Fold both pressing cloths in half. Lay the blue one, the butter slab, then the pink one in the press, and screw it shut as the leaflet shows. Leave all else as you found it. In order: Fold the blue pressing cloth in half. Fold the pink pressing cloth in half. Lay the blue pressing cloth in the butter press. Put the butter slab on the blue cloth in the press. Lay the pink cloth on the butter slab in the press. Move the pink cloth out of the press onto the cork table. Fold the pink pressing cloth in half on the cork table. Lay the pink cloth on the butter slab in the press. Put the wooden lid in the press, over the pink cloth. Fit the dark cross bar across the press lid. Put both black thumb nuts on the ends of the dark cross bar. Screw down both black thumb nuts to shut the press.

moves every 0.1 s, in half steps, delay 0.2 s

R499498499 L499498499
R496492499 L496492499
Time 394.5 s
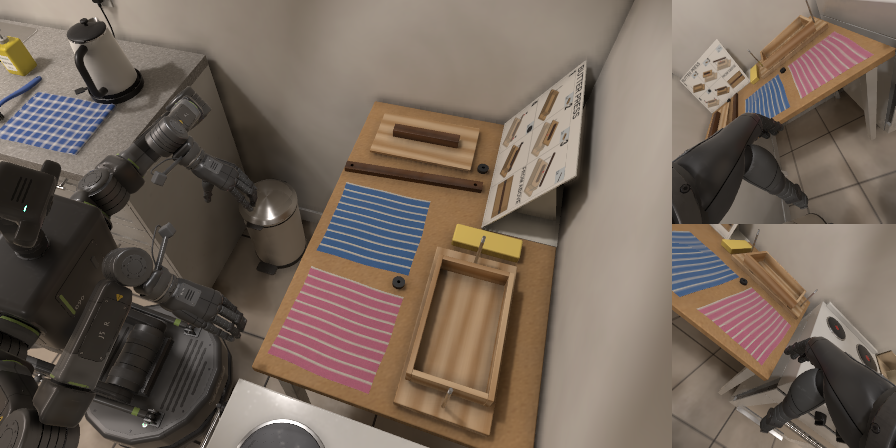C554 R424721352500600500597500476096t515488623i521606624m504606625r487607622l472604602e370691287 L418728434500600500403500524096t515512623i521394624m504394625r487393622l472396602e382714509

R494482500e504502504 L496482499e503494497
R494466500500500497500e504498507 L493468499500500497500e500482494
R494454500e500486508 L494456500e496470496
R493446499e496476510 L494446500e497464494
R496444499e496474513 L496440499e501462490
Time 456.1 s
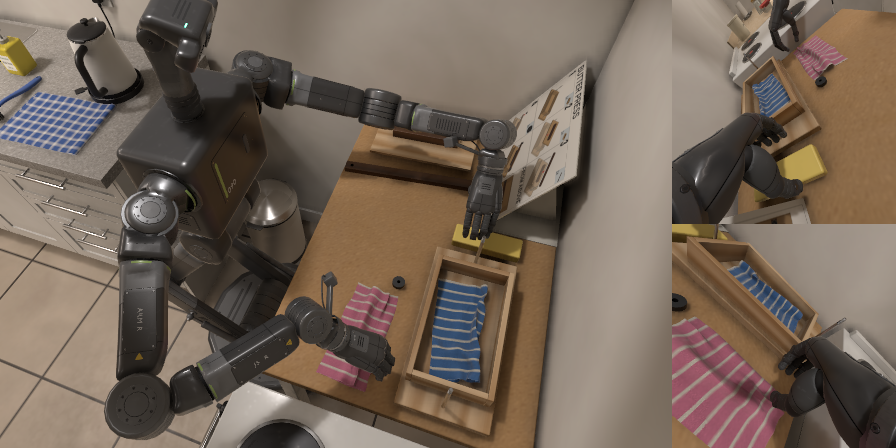C554 R503747337502600500598498481034t515522624i521571625m504571626r487572622l472574609e411688300 L571740420500600499530501595069t515496625i521411626m504411625r487411622l473410609e516701484

R487518482 L517514494
R493506490 L504504499501502499500
hold
hold
L499500507
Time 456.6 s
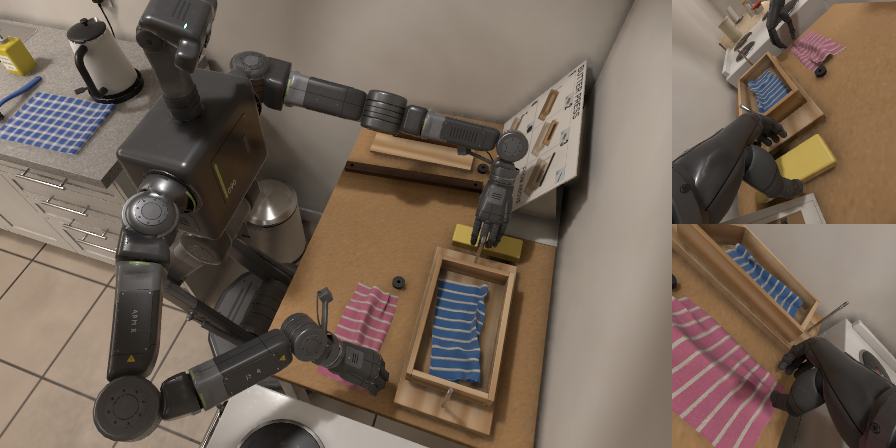C554 R499752332500600500598500481034t515522624i521571625m504571626r487572622l472574609e407688299 L576745418500600500536500593069t515496625i521411626m504411625r487411622l473410609e517689466

hold
hold
R501500501e504494499 L497498503
L499500504
hold
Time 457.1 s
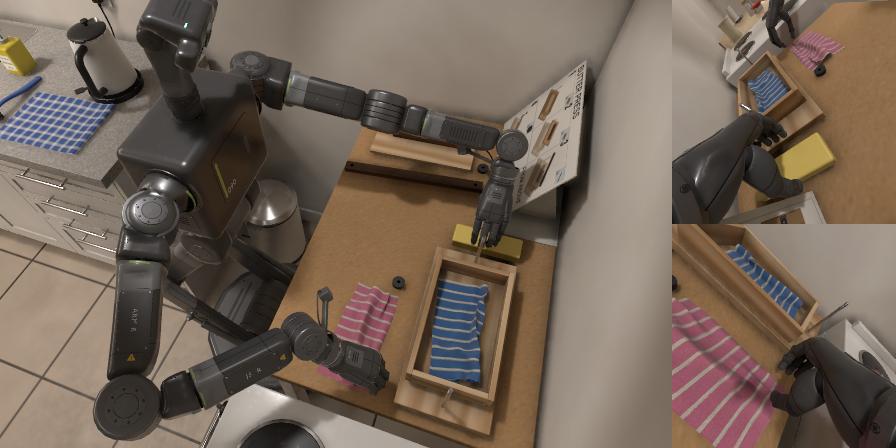C554 R500752332501600500598500481034t515522624i521571625m504571626r487572622l472574609e407688299 L576745418500600500536500593069t515496625i521411626m504411625r487411622l473410609e517689467

hold
hold
L496498504
R494496506 L492498506 B502500500
R489496509 L487498507 B505500500
R485498507 L485498507 B508500500
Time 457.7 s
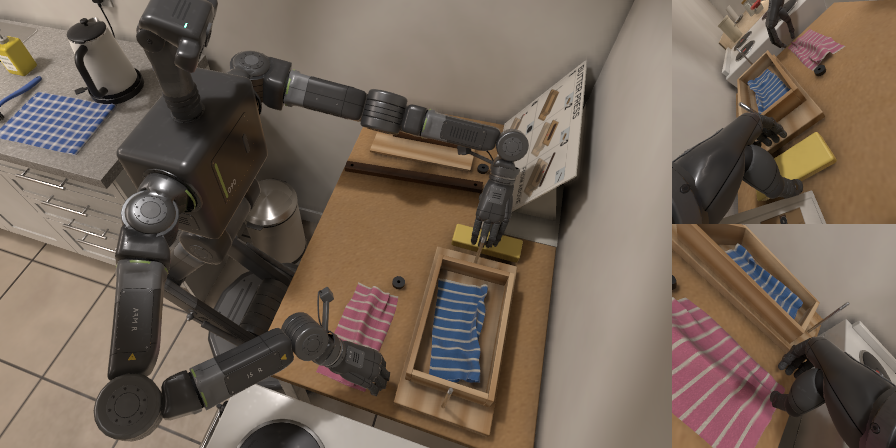C554 R500752332501600500598499481034t515522624i521571625m504571626r487572622l472574609e407687299 L576745418500600500536500593069t515496625i521411626m504411625r487411622l473410609e517689466

R482500507 L482500507 B510500500
R480498509 L478498509 B512500500
R478496509 L476498510 B512500500
R479496510 L479498510 B510500500
R482498507 L483498509 B508500500
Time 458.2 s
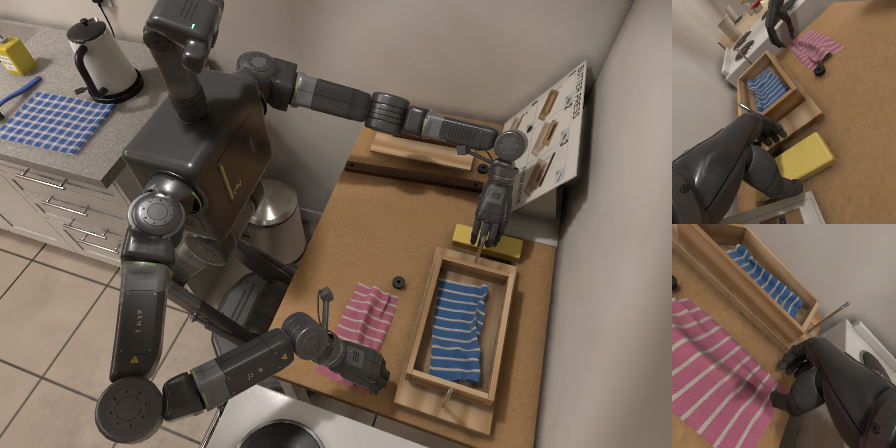C554 R500752332501600500598499481034t515522624i521571625m504571626r487572622l472574609e408687298 L576745418500600500536500593069t515496625i521411626m504411625r487411622l473410609e520698475

R487498507 L486496506 B505500500
hold
R497498503
hold
R499496501
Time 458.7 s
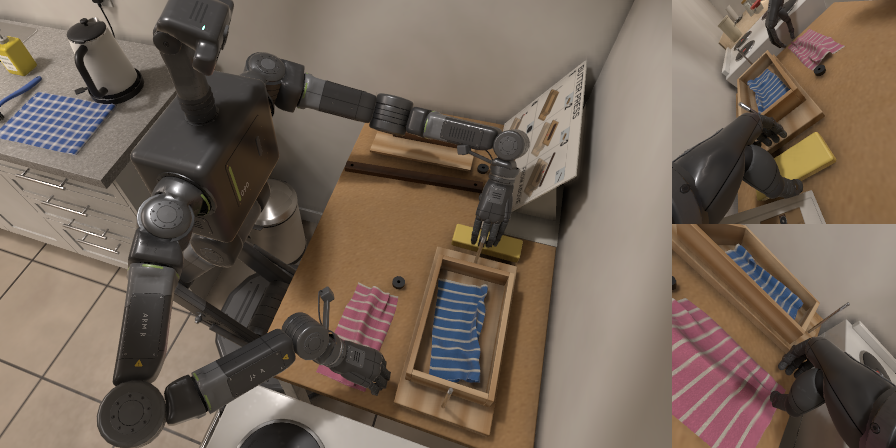C554 R500752332501600500598499481034t515522624i521571625m504571626r487572622l472574609e409686296 L576745418500600500536500593069t515496625i521411626m504411625r487411622l473410609e523703479

hold
hold
hold
hold
L504520499500502500500t500499500i500501500m500501500r500501500l499500500
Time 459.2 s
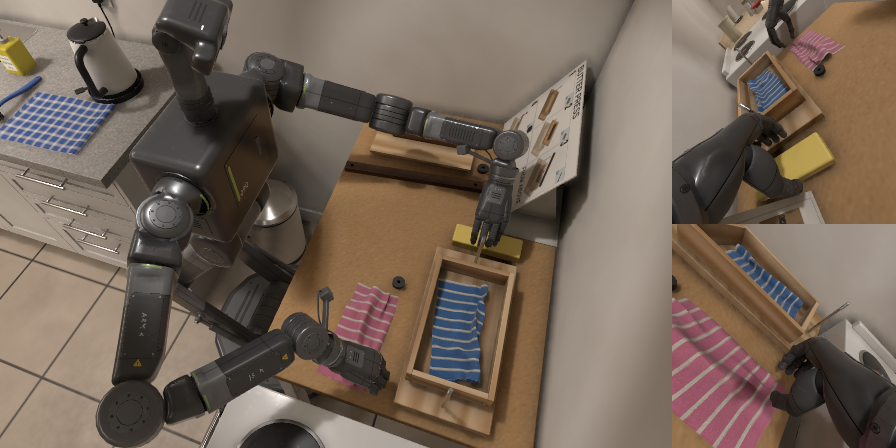C554 R500752332500600500598500481034t515522624i521571625m504571626r487572622l472574609e409686296 L576745418500600500536500593069t515496625i521411626m504411625r487411622l473410609e523702479

L508540494500504500500t500496500l499500500
L506544494500504500500t500499500l499500500
L501532499t500497500m500501500r500502500l500501500
L500528503t500492500i499504500m500503500
L499526504t500501500i500499500m501500500
